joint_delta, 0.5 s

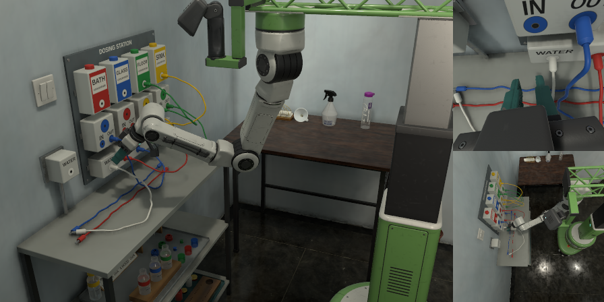R joints 37 20 -66 112 0 -82 27, 885 90 171, 66 8 -74, 13 -99 0, 23. Torso joints 533. Base. Camera -60 1290 842, 37 -84 -40, -92 -39 -2

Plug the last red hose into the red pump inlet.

R473525478516633522366500
